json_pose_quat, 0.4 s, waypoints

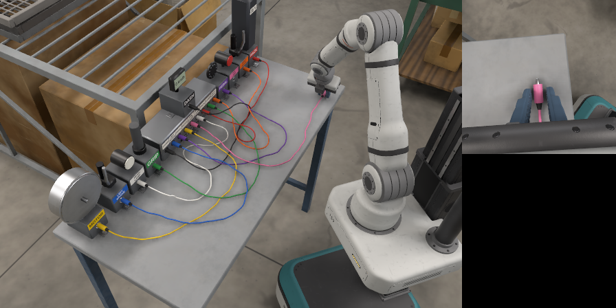R -34 -537 855, -31 -28 -91, -67 75 0, 22. Base. Camera 711 588 1956, -21 -63 -75, -95 31 0
{"arm": {"position": [-0.034, -0.537, 0.855], "rotation": [0.201, 0.348, -0.913, 0.076], "gripper": 0.022}, "base": [0.000, 0.000, 0.000]}

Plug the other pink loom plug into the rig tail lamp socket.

{"arm": {"position": [-0.034, -0.537, 0.853], "rotation": [0.200, 0.348, -0.913, 0.075], "gripper": 0.000}, "base": [0.000, 0.000, 0.001]}
